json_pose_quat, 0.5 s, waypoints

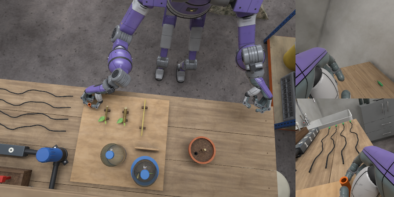R 575 -452 872, 73 -23 -64, -31 -95 0, 3, tips 18 33 106, 18 59 108, 6 44 68, -10 40 61. L 557 248 1031, 77 -28 -57, -35 -94 0, 11, tips 17 -29 107, 17 -65 108, 6 -44 74, -10 -40 66. Base. Camera 772 -166 1859, -26 -1 -97, -10 100 1
{"right": {"position": [0.575, -0.452, 0.872], "rotation": [0.063, 0.896, -0.142, 0.417], "gripper": 0.003, "thumb": [0.018, 0.033, 0.106], "index": [0.018, 0.059, 0.108], "middle": [0.006, 0.044, 0.068], "ring": [-0.010, 0.040, 0.061]}, "left": {"position": [0.557, 0.248, 1.031], "rotation": [0.080, 0.872, -0.158, 0.455], "gripper": 0.011, "thumb": [0.017, -0.029, 0.107], "index": [0.017, -0.065, 0.108], "middle": [0.006, -0.044, 0.074], "ring": [-0.010, -0.040, 0.066]}, "base": [0.000, 0.000, 0.000]}

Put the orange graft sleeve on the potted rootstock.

{"right": {"position": [0.579, -0.438, 0.900], "rotation": [0.057, 0.898, -0.129, 0.418], "gripper": 0.000, "thumb": [0.018, 0.038, 0.104], "index": [0.019, 0.052, 0.105], "middle": [0.006, 0.044, 0.063], "ring": [-0.010, 0.041, 0.057]}, "left": {"thumb": [0.017, -0.028, 0.106], "middle": [0.006, -0.044, 0.075], "ring": [-0.010, -0.040, 0.067]}}
